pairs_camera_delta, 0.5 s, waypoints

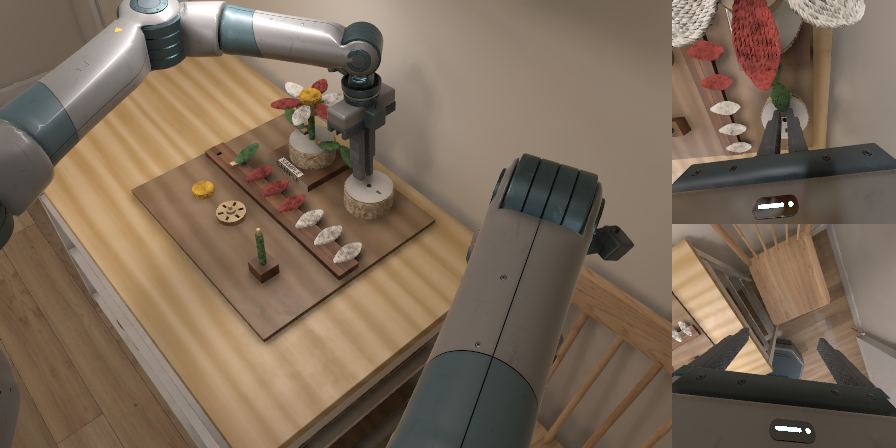R 161 161 643, 0 67 74, 8 74 -67, 128. L 53 -105 1144, 5 71 70, 73 -50 46, 11. Base. Camera 862, 0 -67 -74

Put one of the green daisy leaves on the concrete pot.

R: position x=+0 y=+0 z=+1 rotation rx=+0.1 ry=+0.0 rz=+0.0 | L: position x=+0 y=-12 z=-15 rotation rx=-0.5 ry=+1.9 rz=+2.0 grip=-11 | base forward=+0 left=+0 turn_left=+0.0
